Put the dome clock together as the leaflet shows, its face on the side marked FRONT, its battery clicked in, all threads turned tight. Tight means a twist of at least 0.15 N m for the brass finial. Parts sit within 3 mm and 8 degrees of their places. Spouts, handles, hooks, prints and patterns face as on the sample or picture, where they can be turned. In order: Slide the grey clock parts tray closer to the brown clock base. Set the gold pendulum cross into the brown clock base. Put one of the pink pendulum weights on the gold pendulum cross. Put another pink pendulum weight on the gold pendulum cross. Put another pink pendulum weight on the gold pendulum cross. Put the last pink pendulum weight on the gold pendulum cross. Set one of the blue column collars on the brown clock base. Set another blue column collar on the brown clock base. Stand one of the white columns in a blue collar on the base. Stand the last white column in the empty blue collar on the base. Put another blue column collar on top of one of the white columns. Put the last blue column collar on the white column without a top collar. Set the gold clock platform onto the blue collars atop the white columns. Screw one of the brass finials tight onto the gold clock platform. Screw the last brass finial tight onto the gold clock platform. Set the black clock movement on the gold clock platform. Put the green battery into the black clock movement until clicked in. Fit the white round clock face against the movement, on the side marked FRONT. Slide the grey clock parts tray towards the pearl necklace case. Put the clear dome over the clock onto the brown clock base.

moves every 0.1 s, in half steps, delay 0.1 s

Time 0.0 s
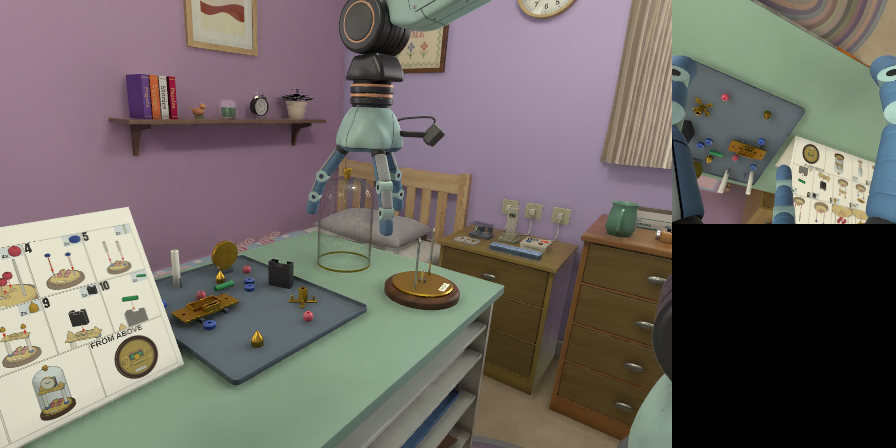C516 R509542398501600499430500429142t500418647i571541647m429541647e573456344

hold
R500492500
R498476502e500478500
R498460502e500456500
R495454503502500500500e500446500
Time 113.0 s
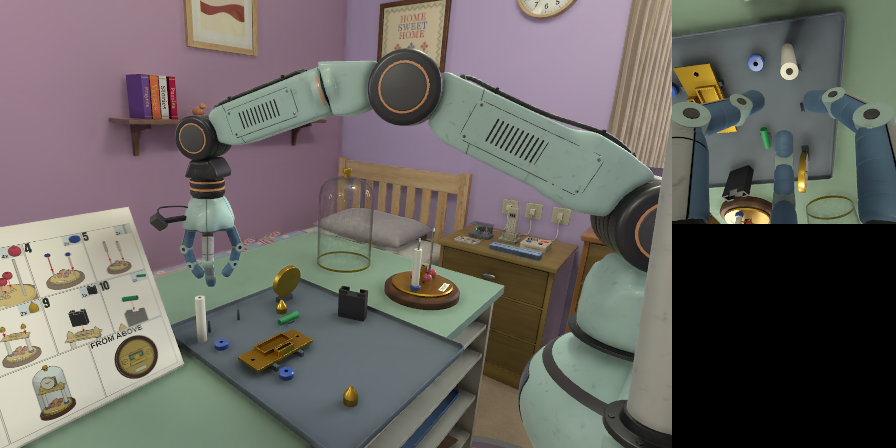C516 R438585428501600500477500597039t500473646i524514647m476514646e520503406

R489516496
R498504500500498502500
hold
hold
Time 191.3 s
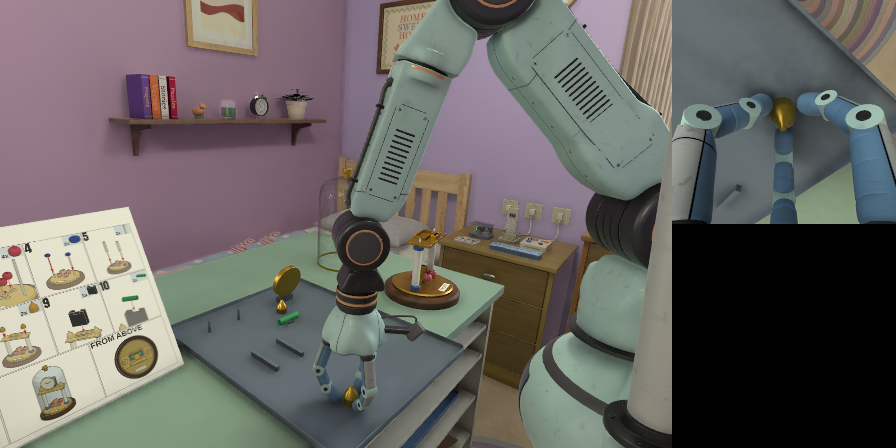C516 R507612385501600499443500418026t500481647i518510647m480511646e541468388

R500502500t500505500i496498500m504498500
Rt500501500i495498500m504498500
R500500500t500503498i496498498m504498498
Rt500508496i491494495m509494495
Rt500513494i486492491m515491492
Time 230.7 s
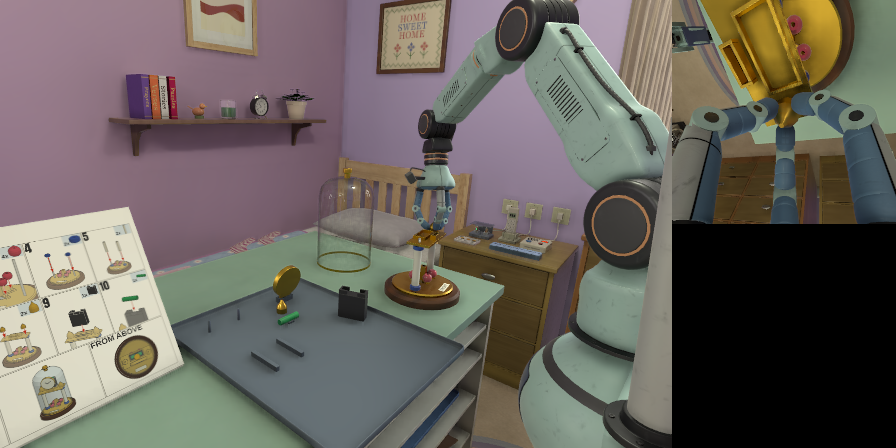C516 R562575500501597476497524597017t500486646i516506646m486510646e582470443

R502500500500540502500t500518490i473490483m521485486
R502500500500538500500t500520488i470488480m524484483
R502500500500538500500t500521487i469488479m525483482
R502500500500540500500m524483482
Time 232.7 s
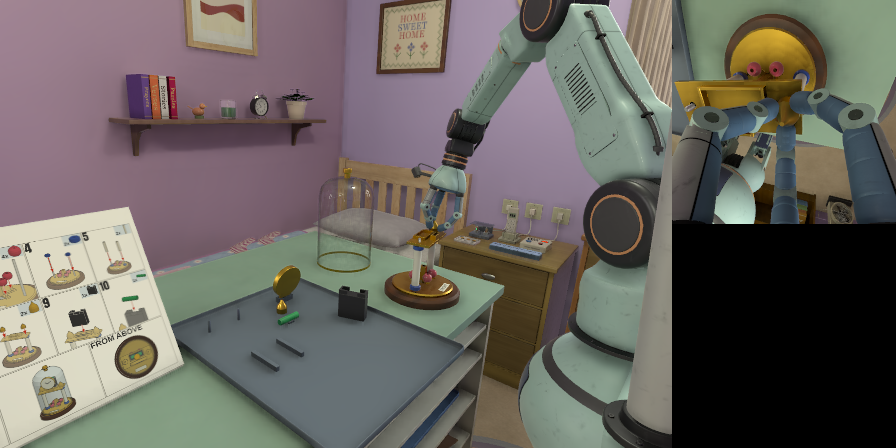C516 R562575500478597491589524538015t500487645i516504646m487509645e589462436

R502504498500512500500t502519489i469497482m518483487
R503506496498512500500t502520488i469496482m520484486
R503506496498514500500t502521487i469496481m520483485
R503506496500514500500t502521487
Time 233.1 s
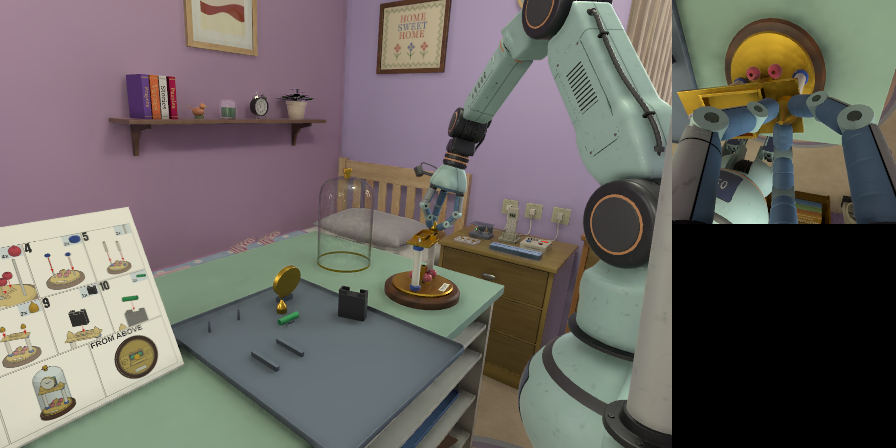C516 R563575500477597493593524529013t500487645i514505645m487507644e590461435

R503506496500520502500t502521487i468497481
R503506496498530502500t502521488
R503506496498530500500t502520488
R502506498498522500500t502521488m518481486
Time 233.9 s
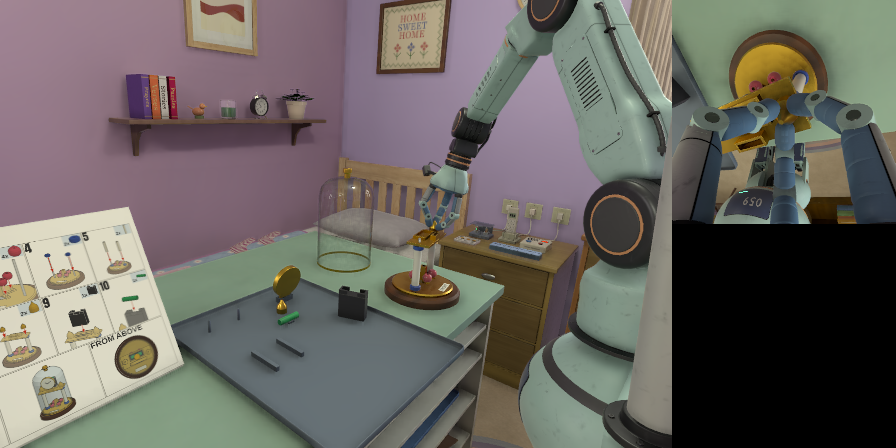C516 R563574500476597500597524501012t500487645i515503645m488508644e590459432

R503506496498510500500t502520487
Rt502520487i466501480m516479485
Rt502520488
Rt502520488
R500500500500500500500t503520488
Rt503520488i466502480m516478486
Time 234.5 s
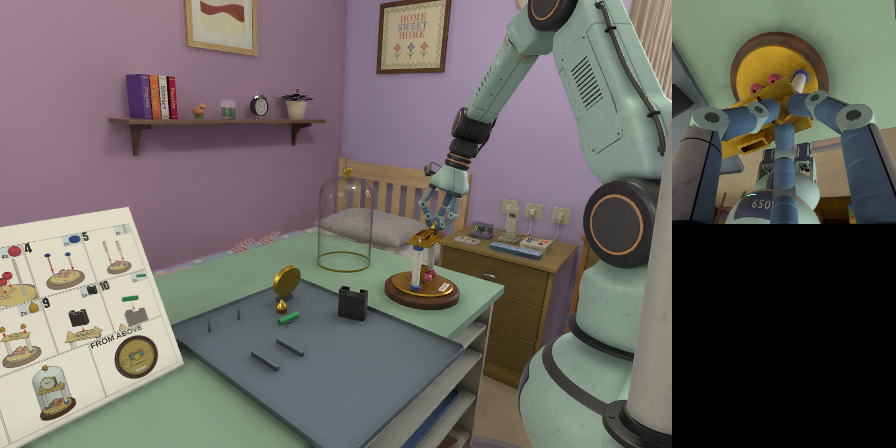C516 R563574500476597501597524496012t500488645i514503645m488508644e590459432

Rt503519488m517478485
R502502498t503519488i467500480m518477484
Rt503519488
R500500500500500500500t503519488
Rt503519488
Rt503519489m519477483
Rt503518489i469499481m520477482
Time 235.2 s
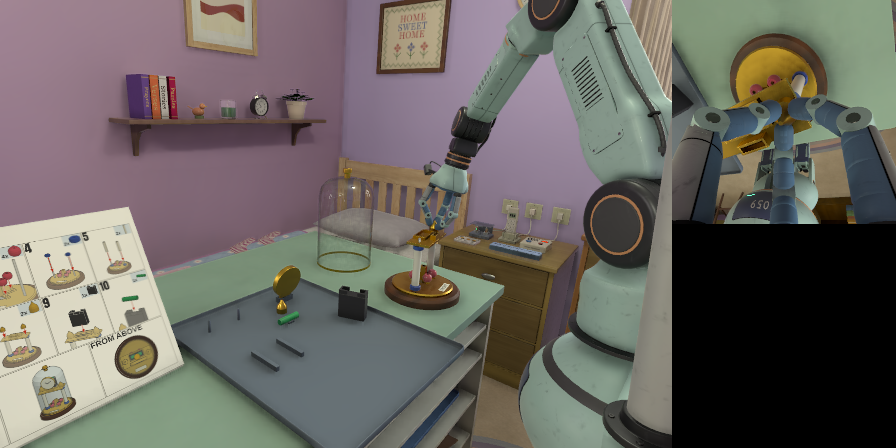C516 R562574501476597502597524497011t500489644i511506645m486508646e590459432

R500500500500500500500t503518489
Rt503518489
Rt503518489i470498481
Rt503518489m521477481
Rt503517489
R501502496500498500500t501510495i483498491m514488491
R501508494502490500500t500501499i498500499m501499499
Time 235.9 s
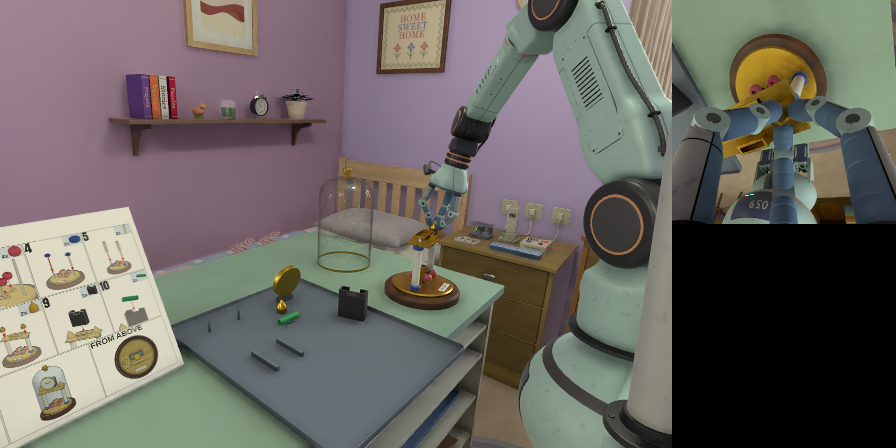C516 R562574501476597502597524498011t500489644i511507645m485508646e590459432

R504512493502486500500t500498500i502501500m498501500
R504512493500490500500t500497500i503502500m496502501
Rt500493500i506505501m493504501
Rt500492501i507507502m493505501
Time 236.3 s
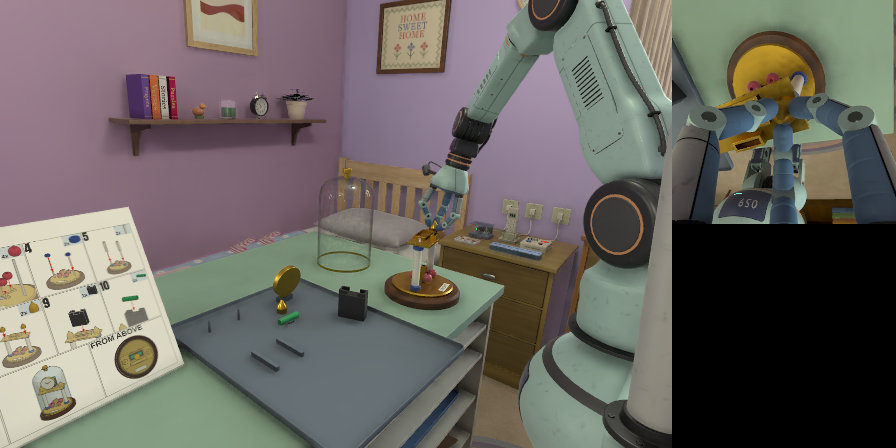C516 R563574500476597502597524506016t500485645i514506645m484508645e590459432

Rt500491501i507507501m497503500
Rt500495501i505504501
Rt500498501i502500501
Ri499499500
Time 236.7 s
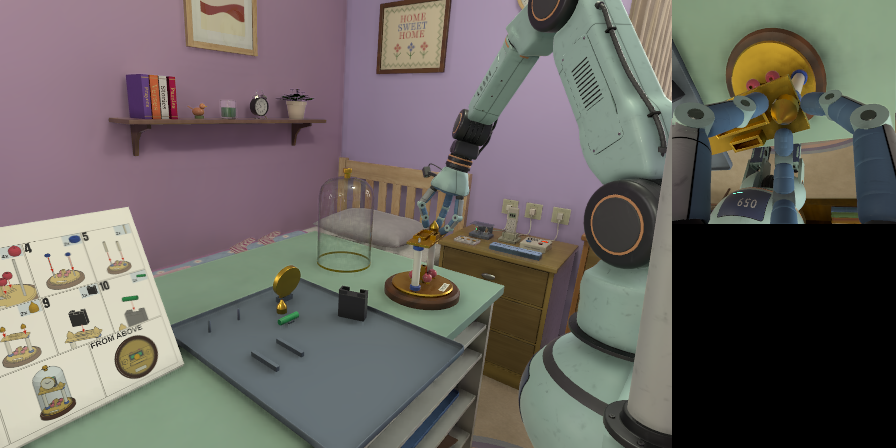C516 R563575500476597501597524506034t500475646i522514646m479512646e590459432

R500492500
R500474500i499499500
R495454497502496500500t500497500i503501500m497502500
R485438493504484499500
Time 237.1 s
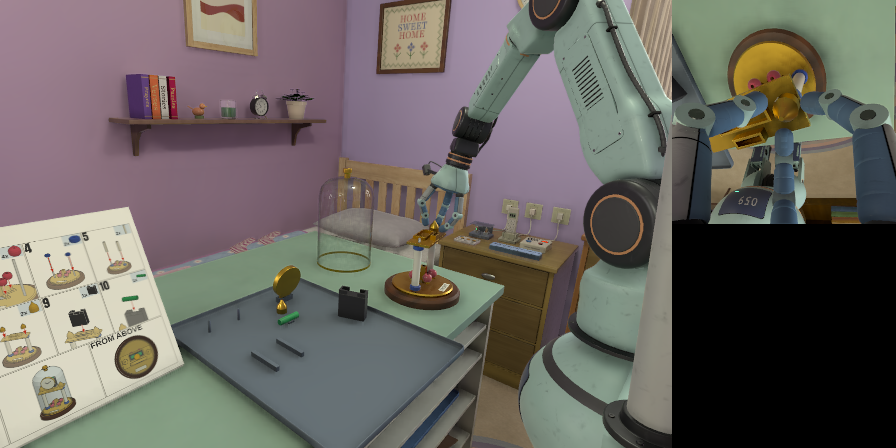C516 R563573500476597501597524506033t500476647i521512646m479512646e590458431

R467436483505474495500t500497500
R441450471506470493500
R418472463507466493500
R407494456507464495500
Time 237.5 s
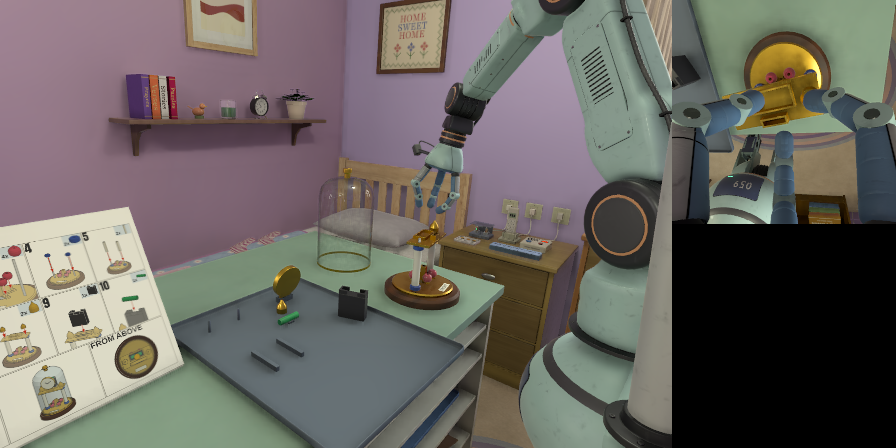C516 R556560496479598501595521523039t500472647i524514647m476514646e589454423

R403512454505464495500
R401520453506462493500
R401522455505462495500
R403522455505464495500
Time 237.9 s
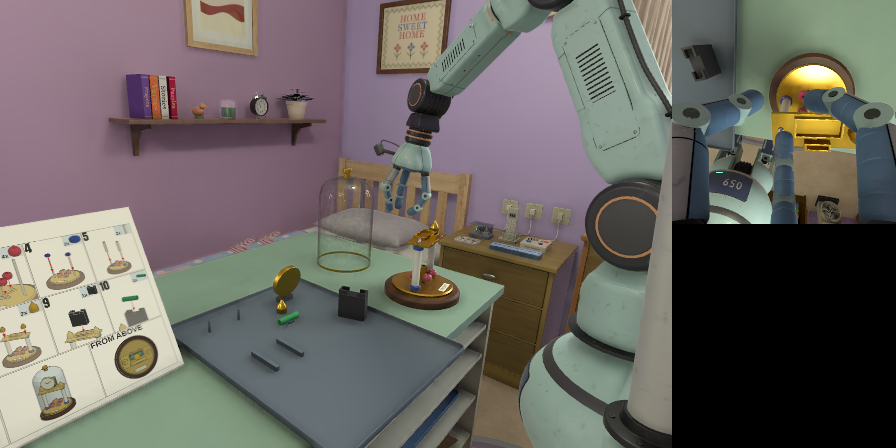C516 R535561487484599501586514549040t500472647i524514647m476514646e581455420

R403522455505464495500
R405522456505464495500
R405522456505462495500
R403522454503462496500
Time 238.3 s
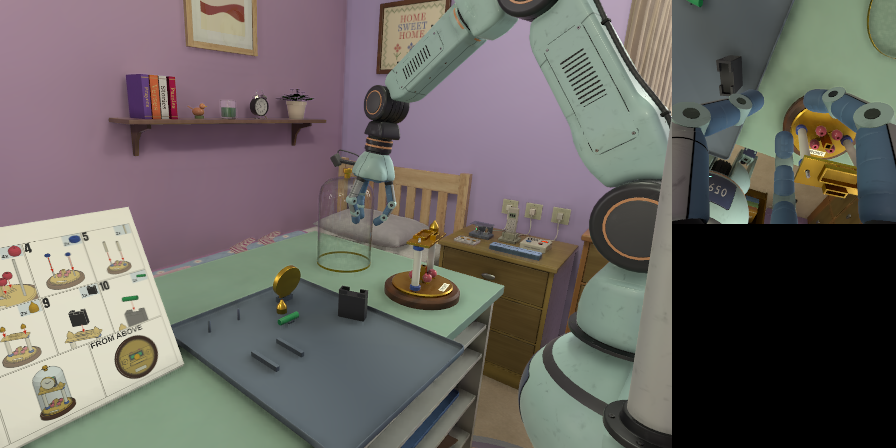C516 R513566477488599501569508572040t500472647i524514647m476514646e570458420

R405522454503464496500
R405524456503464495500
R407530458503464495500
R412542459501464496500
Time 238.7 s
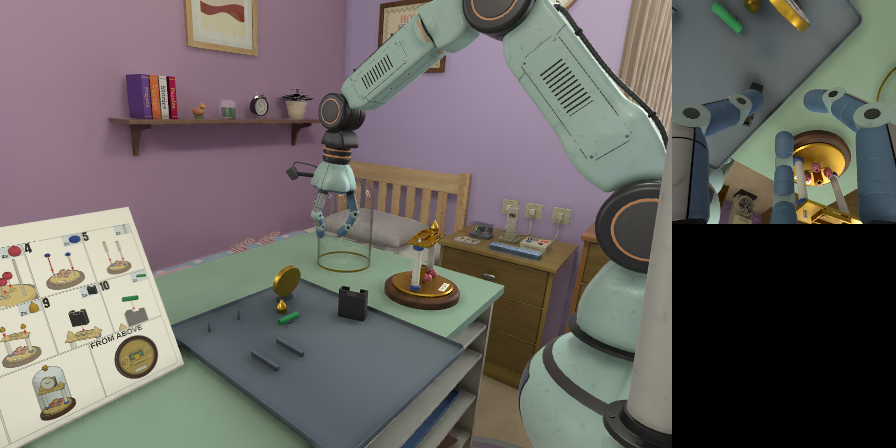C516 R490572466493600501543502590040t500472647i524514647m476514646e554468420

R420558463501462496500
R433574470501462494500
R450586477501464496500
R470590488501466496500
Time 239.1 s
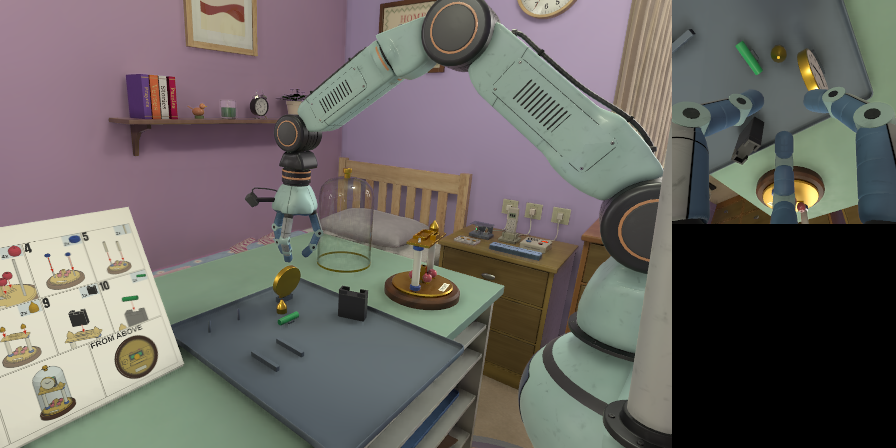C516 R475584459498600500519500598040t500472647i524514647m476514646e542478420

R485582495500474498500
R495562497500486500500
R498534500502496500500
R500514500
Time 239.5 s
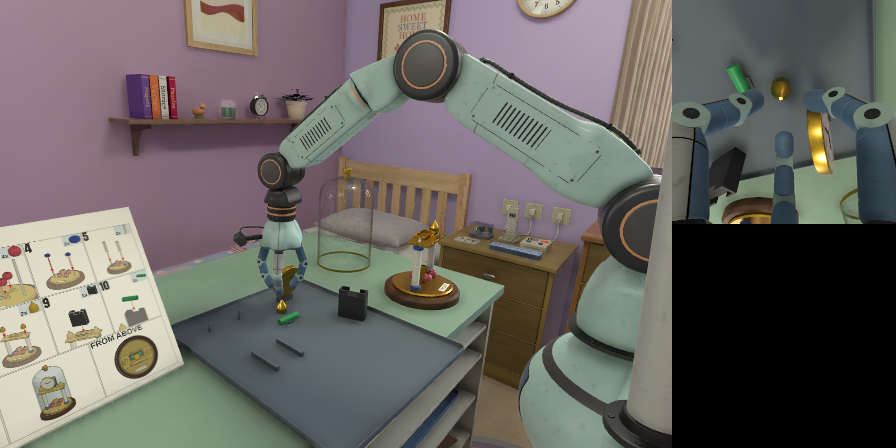C516 R471602457500600500500500600040t500472647i524514647m476514646e534490423

R500504500
hold
hold
R502510500498500500500
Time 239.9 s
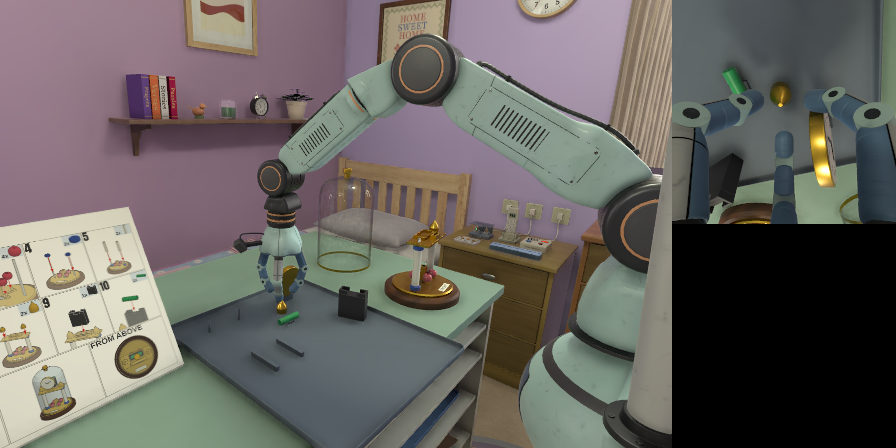C516 R470603457500600501500499600040t500472647i524514647m476514646e534490423

R502522498
R500530498
R500532498
R500530500
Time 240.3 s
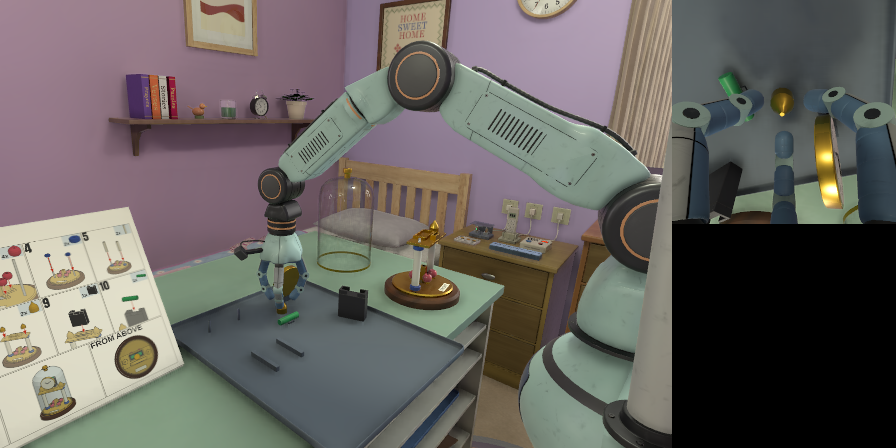C516 R471608456500600500500500600040t500472647i524514647m476514646e533492423

R500524500
R500512500
hold
hold
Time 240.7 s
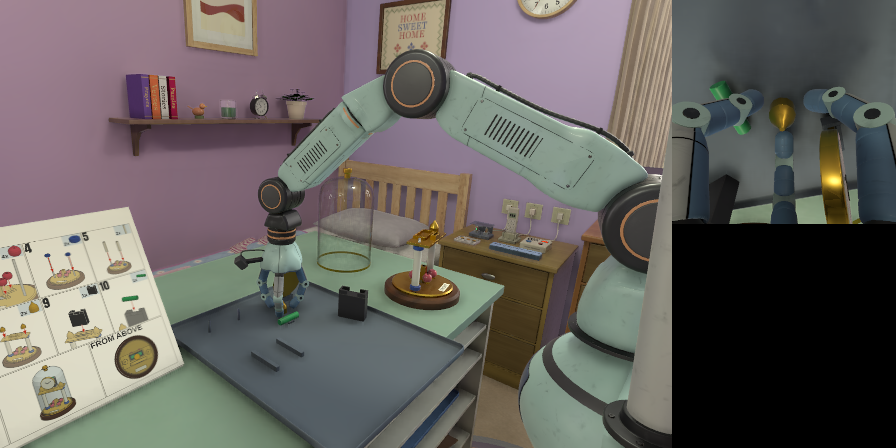C516 R471612456500600500500500600040t500472647i524514647m476514646e531495424

Rt500505500i496498500m503498500
hold
Rt500505500i496498500
Rt500505500i496498500m503498500
Rt500505500i496498500m503498501
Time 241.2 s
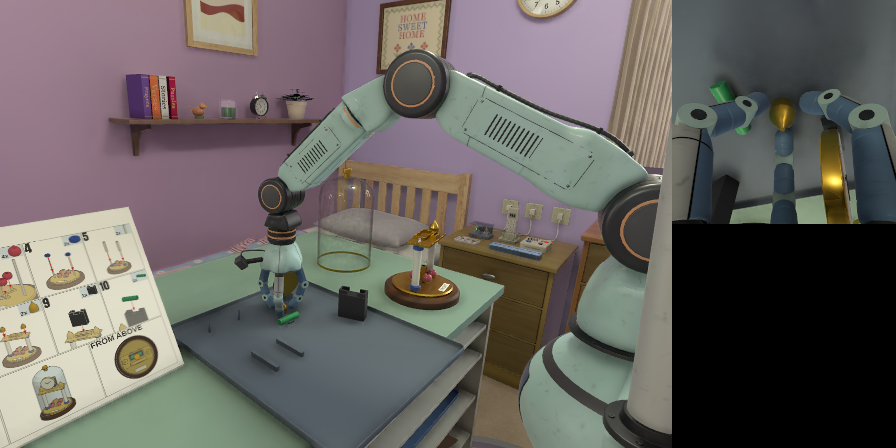C516 R471612456500600500500500600031t500477647i520512647m479513646e531495424

Rt500505500i496498500m503498501
Rt500505500i496497500m504498500
Rt500505500i496497500m505497500
Rt500501500i495497500m505497500
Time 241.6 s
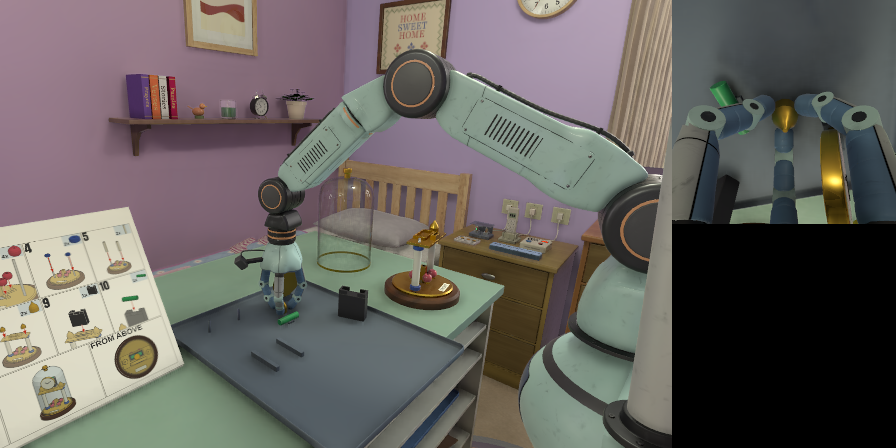C516 R471612456500600500500500600021t500483647i516509647m482510647e531495424

Rt500503498i496498498m504498498
R500502500t500508496i491495495m510494495
Rt500513494i486492491m515491491
Ri485492491m515491491
hold
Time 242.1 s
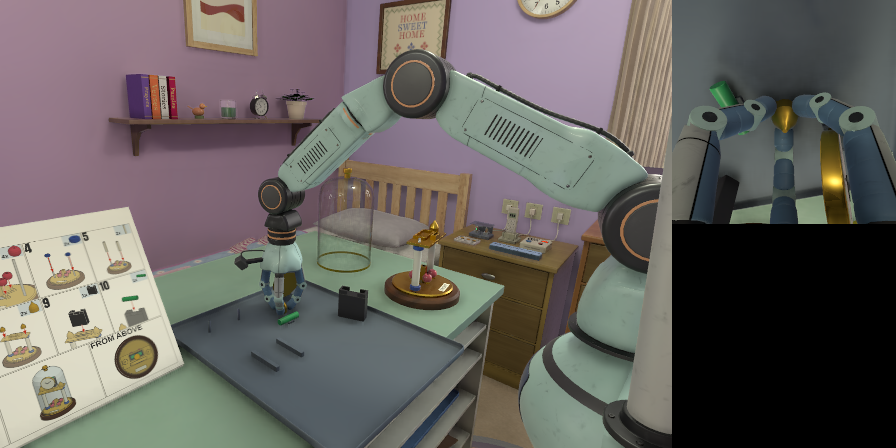C516 R471612456500600500500500600019t500484646i515508646m483510647e531495424

Ri486492492
hold
hold
R500482500
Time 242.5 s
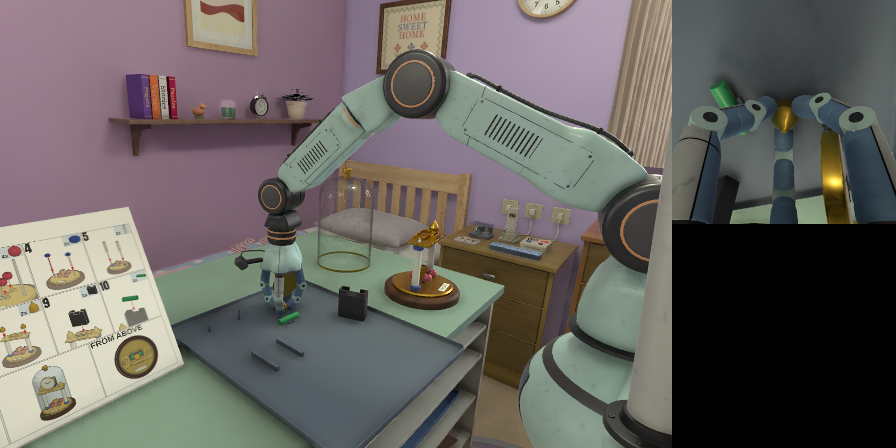C516 R471612456500600500500500600018t500484646i514508646m484509646e531495424

R500462500
R500436500500494500500
R502416500498488500500
R504402501498478500500
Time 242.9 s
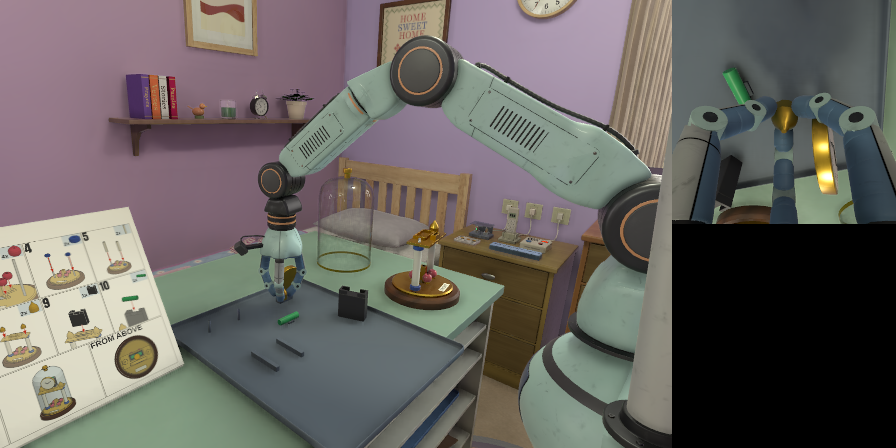C516 R471602456500600500497500600018t500484646i514508646m484509646e534491423

R506396501500468498500
R508392502500462498500
R510394502500462500500
R517398506500462500500
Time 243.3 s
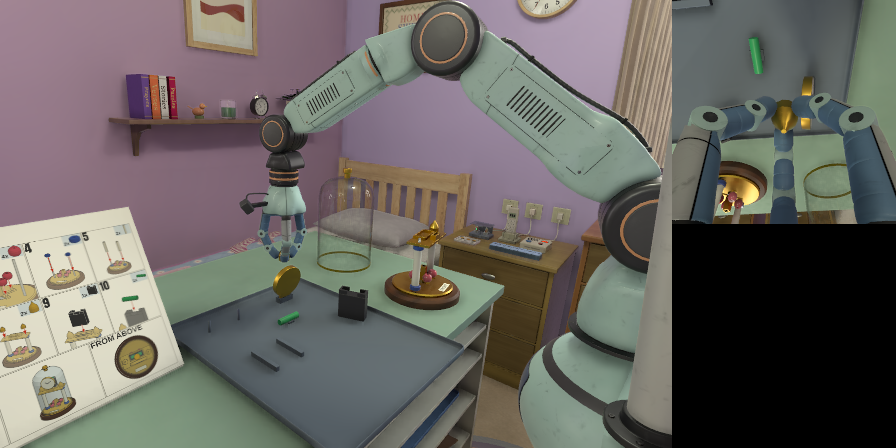C516 R472576457500600499469501595018t500484646i514508646m484509646e542477419

R525398507500462498500
R533402509500464498500
R544406513500462500500
R561420519498462500500
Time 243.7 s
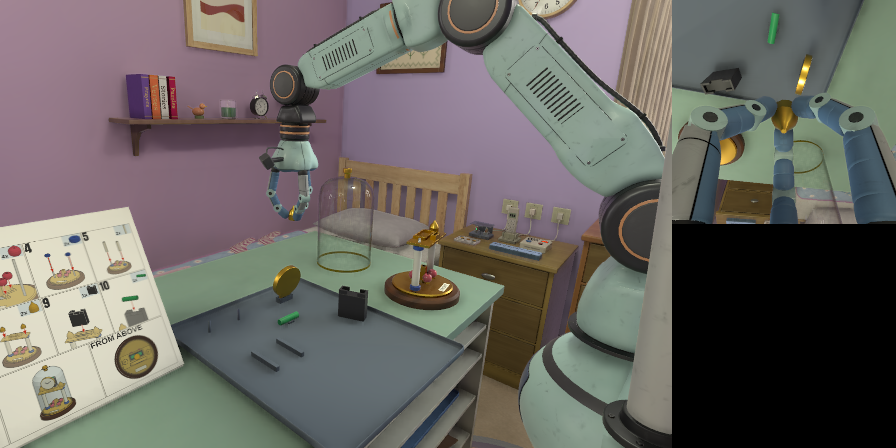C516 R478557459500600500446500584018t500484646i514508646m484509646e549470416

R575436524498464498500
R588454528500464498500
R596470528500462498500
R600476529500462498500
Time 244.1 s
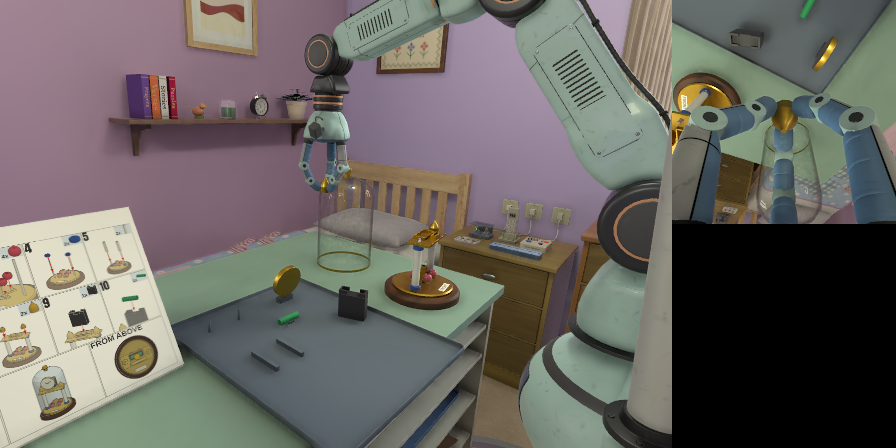C516 R498543465500600499422501563018t500484646i514508646m484509646e565458413

R600476531500462498500
R598476530500462498500
R600476531500462498500
R598478530500464498500
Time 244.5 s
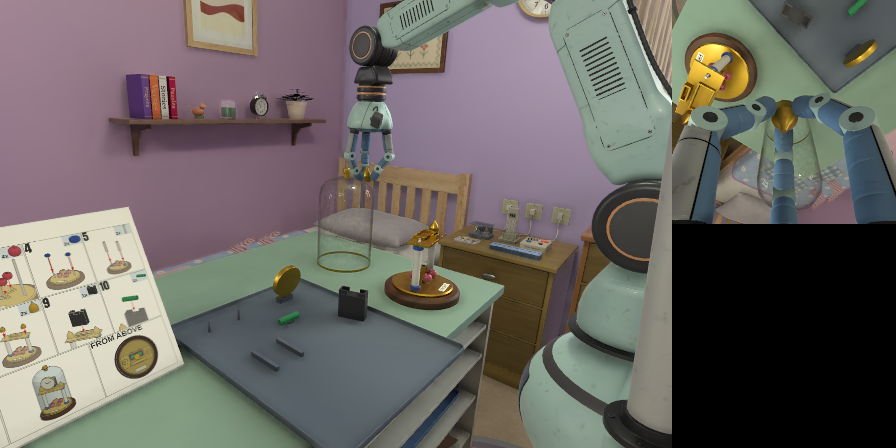C516 R520538471500600499408501538018t500484646i514508646m484509646e578452410

R596484530500464498500
R592508529500464498500
R583534525498464498500
R565564520498462498500
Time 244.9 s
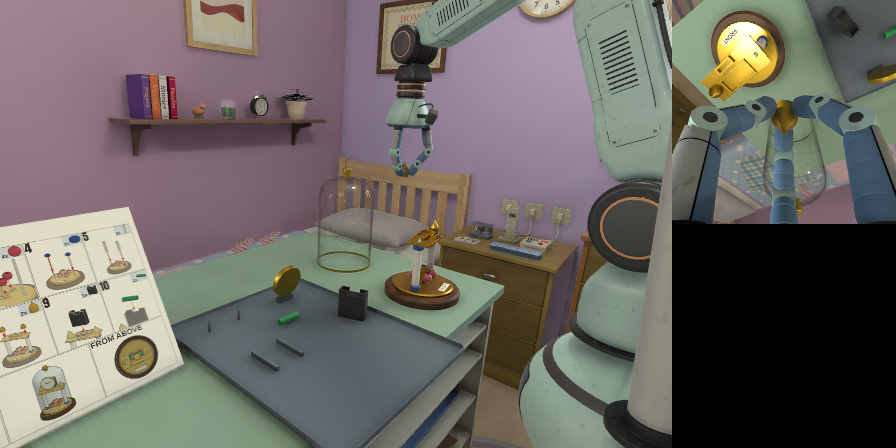C516 R541539477500600499401501511018t500484646i514508646m484509646e585449408

R544586515500462498500
R525594509500466498500
R513588505500468498500
R506568501502476500500
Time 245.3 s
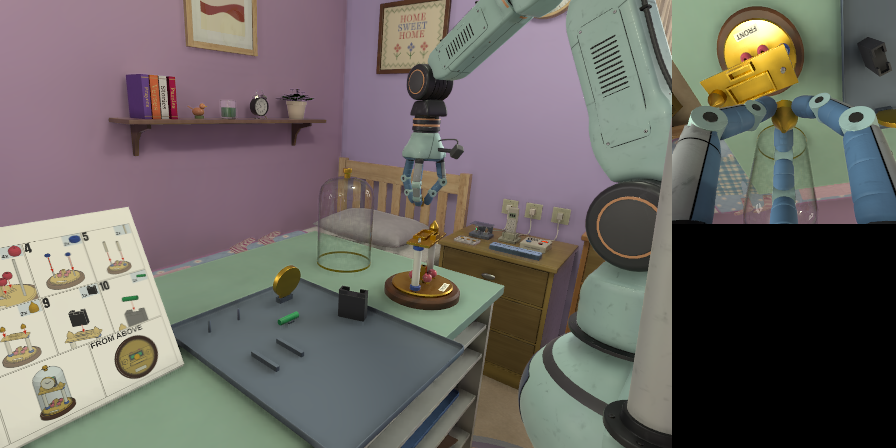C516 R547556479501600498401501488018t500484646i514508646m484509646e584451412

R502546500502484500500
R500522500500492500500
hold
hold
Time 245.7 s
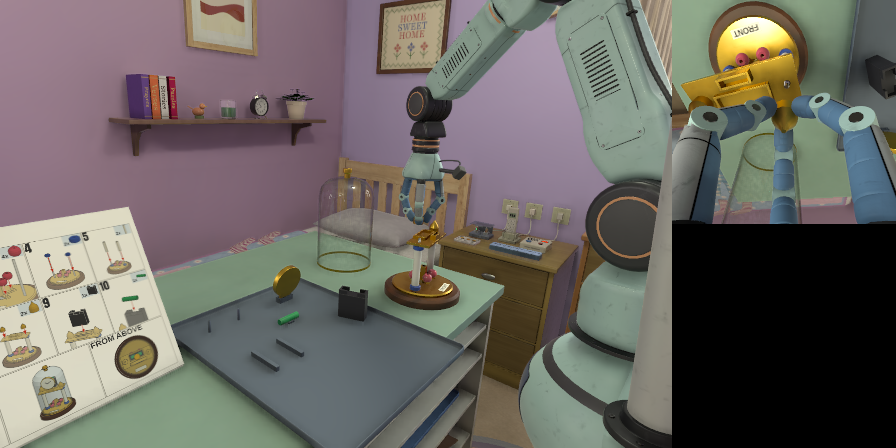C516 R548565479501600499403501477018t500484646i514508646m484509646e582453417

hold
R503512495
R506526489502500500500
R506532489
R504532493
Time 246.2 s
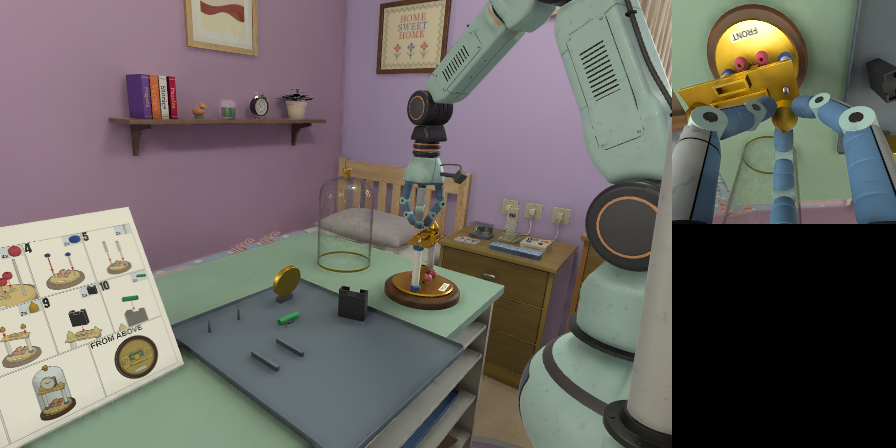C516 R548568478501600499403501477018t500484646i514508646m484509646e582453417

R501528496
R500524498
hold
R500504500t500512494i487492493m514491493
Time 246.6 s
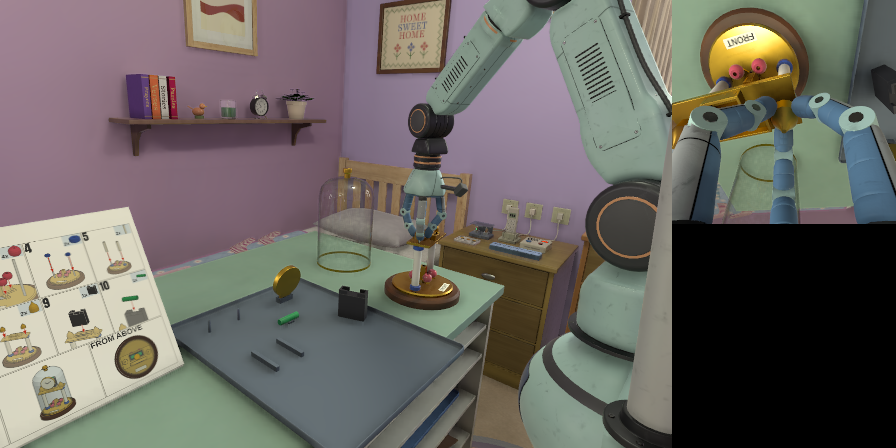C516 R549575477501600500403501477018t500484646i514508646m483509646e581455419

R500500500
hold
Rt500509496i490494495m511493495
Rt500503499i497498499m504498499
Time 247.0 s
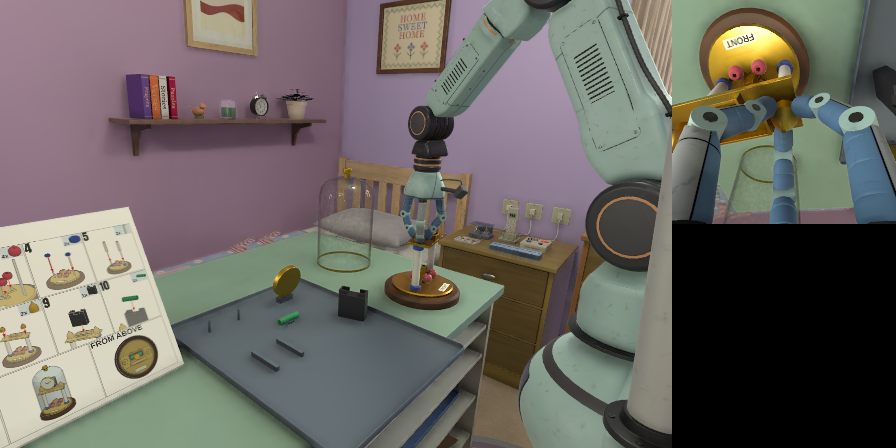C516 R549575477501600500403501477018t500484646i514508646m483509646e581455419

Rt500499500i501500500m499500500
Rt500497500i503501500m497501500
Rt500495499i504502499m496502499
Rt500493499i505503499m496503499
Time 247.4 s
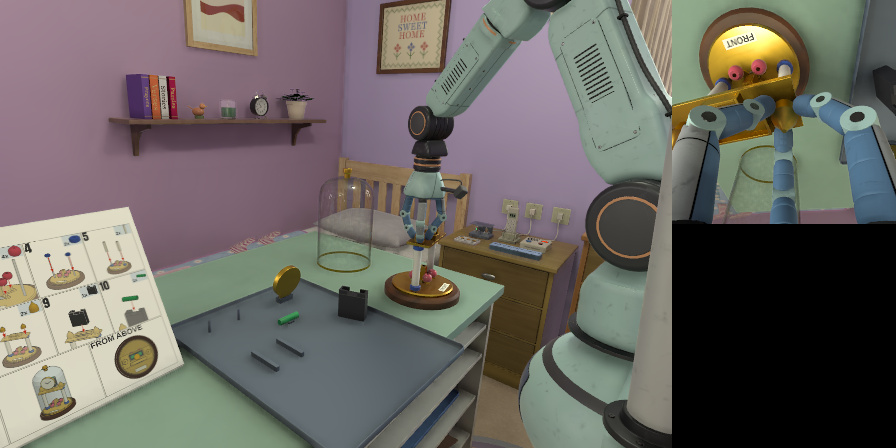C516 R549575477501600500403501477022t500482647i516509647m481510647e581455419

Rt500495500i504503500
Rm500501500
Ri501501501
hold
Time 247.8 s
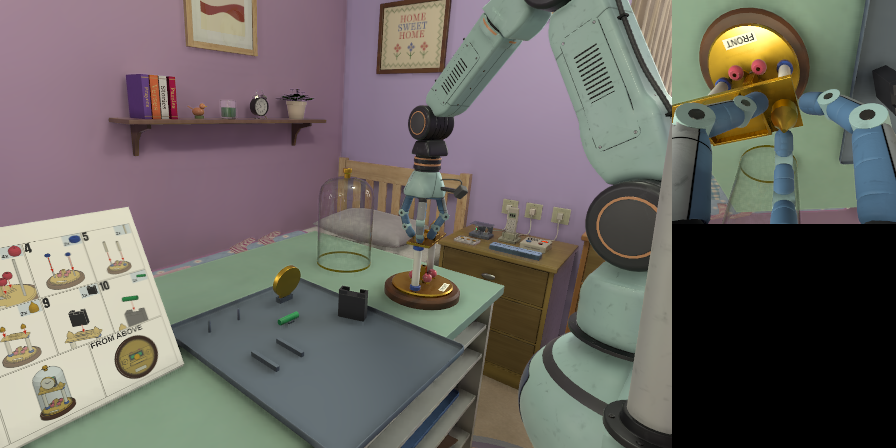C516 R549575477501600500403501477033t500476646i521512646m479512646e581455419

hold
R498496500
R496492501
R496494501
R498498500
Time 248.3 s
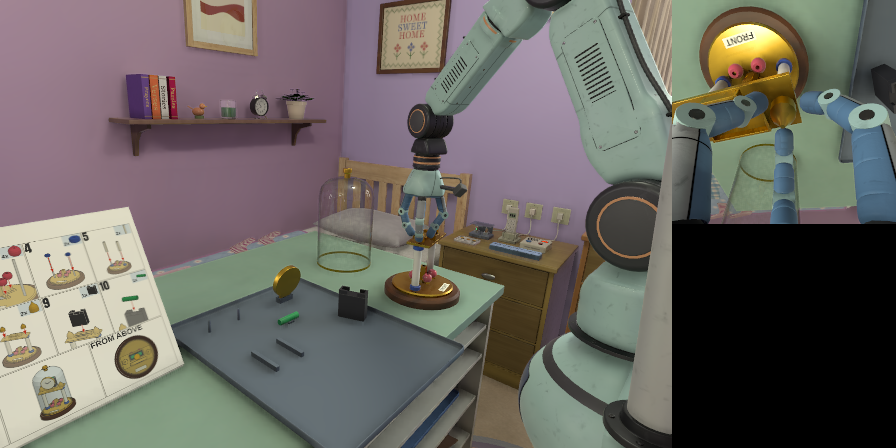C516 R548573477501600500403501477032t500476646i521512647m479512646e581454419

hold
hold
R500498500500454500500t500502499i497499499m502499499
R500498500500410500500t500506498i492496497m507496497
R500498500500394500500t500502500i497498499m502499500
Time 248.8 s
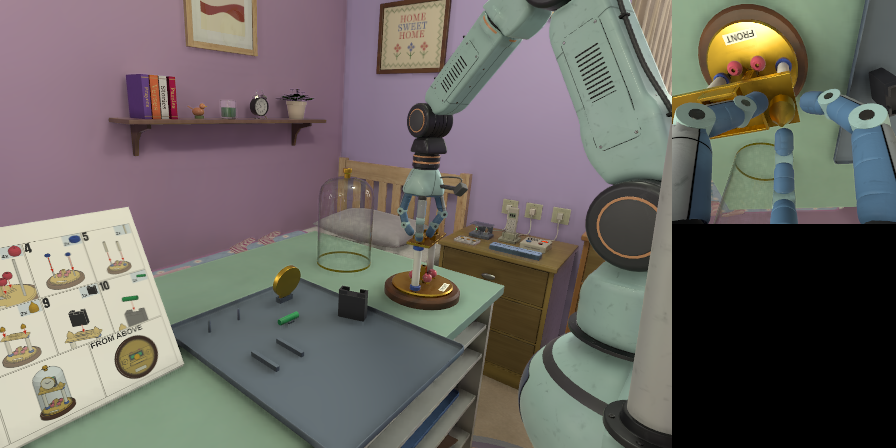C516 R548573477501600500407501464032t500476646i521512647m479512646e581454419

R500498500498394500500t500505498i494496497m506496498
R500500500498394500500t500499502i503501502m498501502
R500504500500396500500t500502499i497499499m502499499
R500504500500394500500t500497501i503502501m498501501
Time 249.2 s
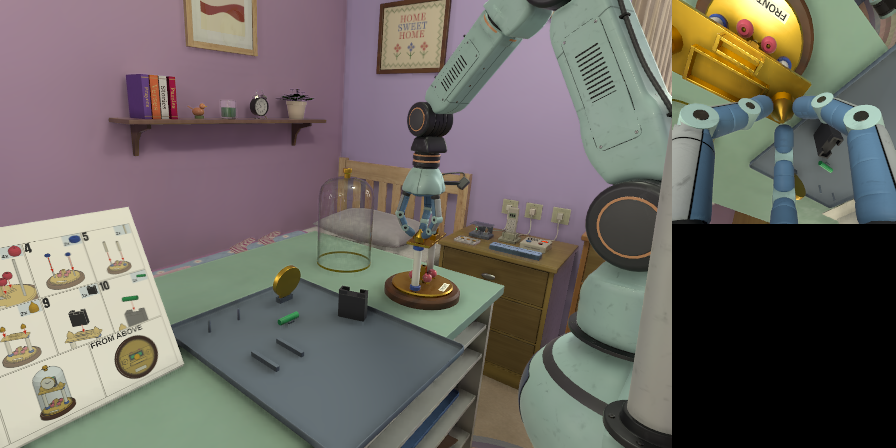C516 R548573477501600499470500404022t500480646i516509645m483510645e581454419

R500502500500402500500i502502501m498501501
R500500500500438500500i503502502
hold
R500500500t500500501
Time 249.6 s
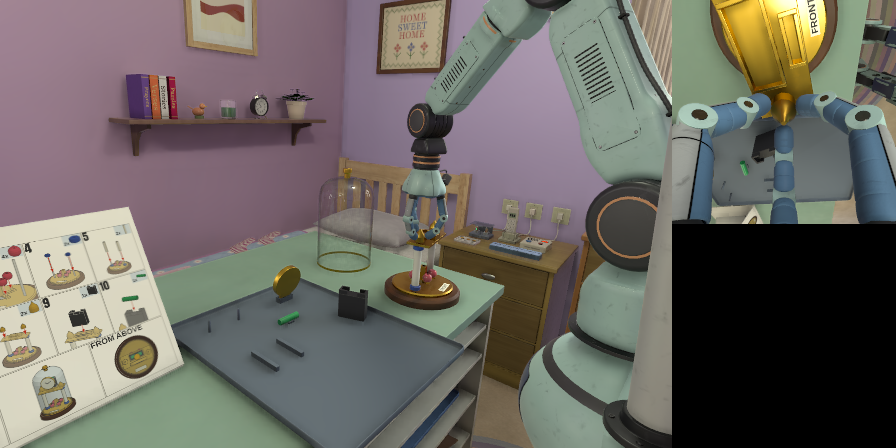C516 R548574477501600499526499403026t500478646i518511646m482510646e581454419

hold
Rt500504501i495497500m504498501
Rt500505500m504498500
Rt500506500i495497500
Rt500501500i499499500m505497500
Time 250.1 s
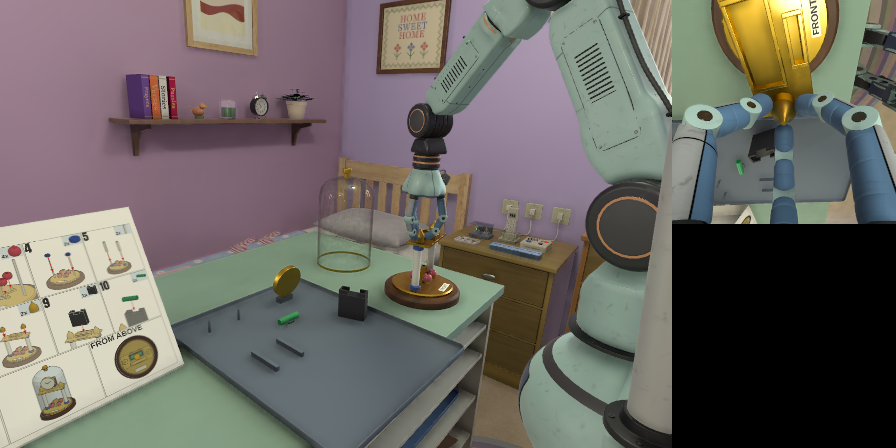C516 R548574477501600499527499404022t500481647i516509647m484510647e581454419

hold
Rm504497500
Rt500507497i492495496m505497497
Rt500509496i490494495m506496495
R500502500500506500500m506497496
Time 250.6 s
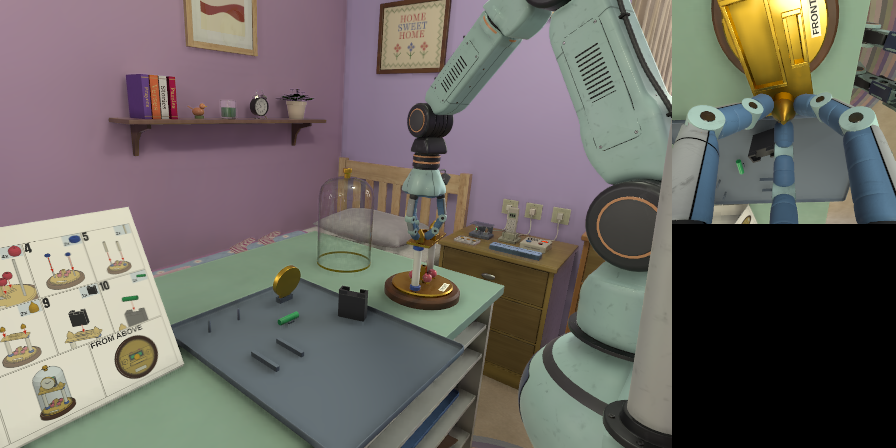C516 R548573477501600499527499404017t500482647i515509647m487507647e581454419

R500500500500546500500t500507497
R500500500500588500500
R500500500500606500500
R500500500500610500500i492495496
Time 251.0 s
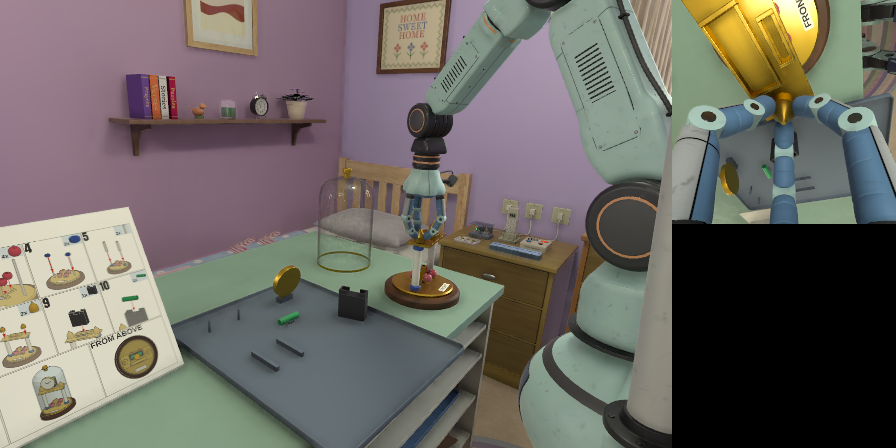C516 R548573477501600499493499400016t500483647i514508647m488507646e581454419

R500502498500612500500
R500502498500610500500
R500502498500610500500i493495497
R500502498500610500500i494495497
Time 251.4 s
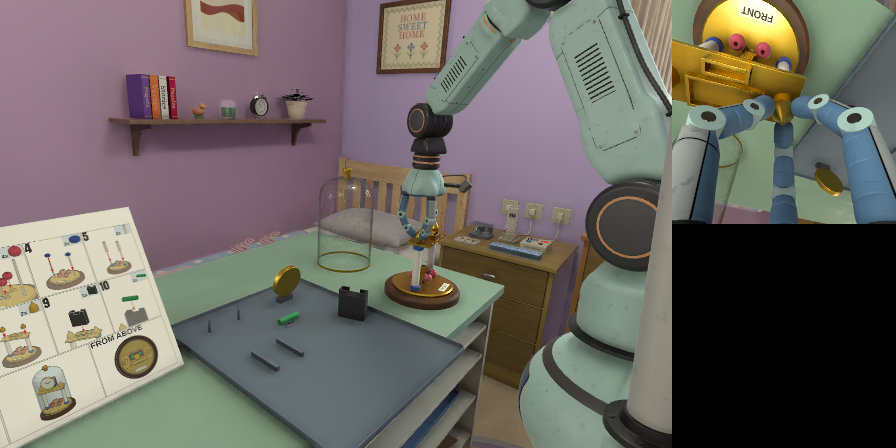C516 R548573477501600499422500438015t500483647i513508646m487507646e581454419

R500502498500610500500
R500502498500612500500
R500502498500612500500
R500502498500608500500t500506498m507496497
